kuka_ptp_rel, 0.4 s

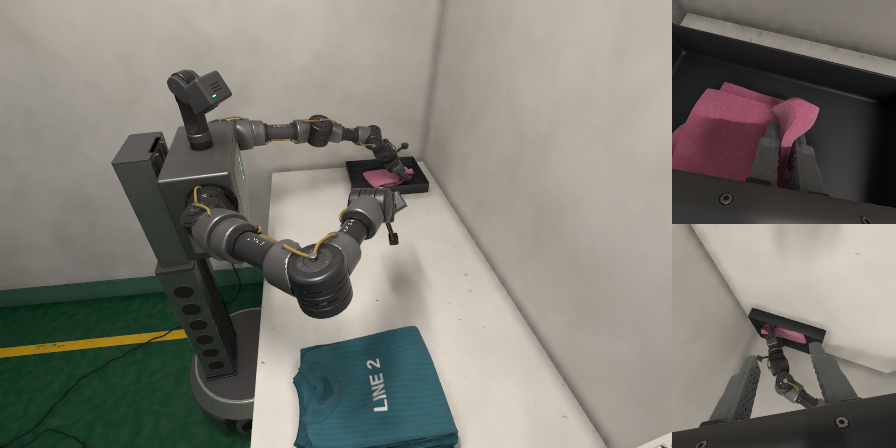R joints 107 57 -99 117 -37 7 57, 555 -181 269, 38 70 -61, -86 2 -52, 49. L joints 83 18 -108 27 -39 -3 -77, 839 375 39, 62 12 -78, 0 -99 -15, 11. Torso joints 686. Base. Camera 249 -970 875, 14 78 -61, 98 -20 -3

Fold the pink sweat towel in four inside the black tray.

L: PTP_REL {A1 0.02, A2 -0.06, A3 0.23, A4 -0.11, A5 -0.14, A6 0.33, A7 0.15}
L: GRIP(8.9)
